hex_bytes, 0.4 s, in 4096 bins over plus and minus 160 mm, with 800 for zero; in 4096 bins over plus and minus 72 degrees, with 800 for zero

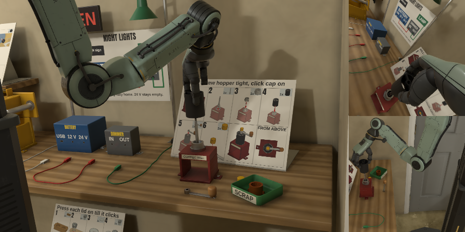R 41 234 1103, 0 100 0, -11 0 99, 50, tips 20 22 149, 31 91 150, 7 90 149, -14 51 68. Camera 494, -2 25 97, 100 8 0

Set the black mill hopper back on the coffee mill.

7F080184B8008017B7B29800800800800800800800800800800800800
